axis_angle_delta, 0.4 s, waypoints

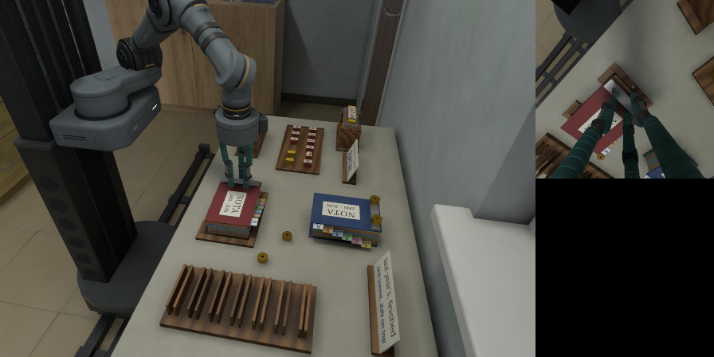R 479 -117 69, 0 1 -100, 1 100 1, 30. Base. Camera 664 -827 655, -12 77 -62, 99 17 2

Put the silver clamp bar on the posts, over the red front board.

position: 0.0 0.0 -0.2; rotation: -0.91 -0.05 0.42 1.0; gripper: 4.1
base: 0.0 0.0 0.0
